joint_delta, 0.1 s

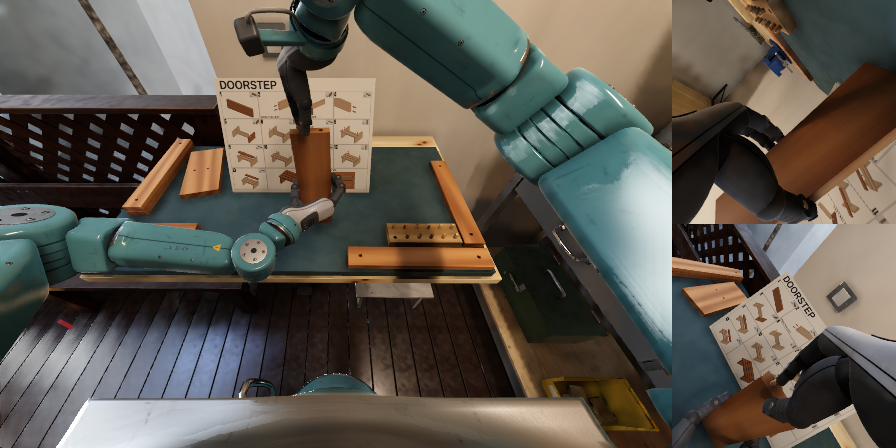R joints 98 5 -63 87 59 -94 49, 514 59 313, 1 1 -100, 91 42 2, 10, tips 15 31 125, 14 69 128, 7 43 75. L joints 76 37 -105 121 -38 -58 17, 526 47 165, 100 8 1, -8 100 0, 68, tips 14 -5 125, 20 -88 125, 3 -89 125. Torso joints 333. Base. Head 0 52. Camera 134 0 508, 62 0 -78, 0 -100 0

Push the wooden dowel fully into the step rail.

R518511513495525483486503t500499500i500503500m500500500 L497500498499500500502485t506455490i500531496m502516498 T501 B500500500 E500499
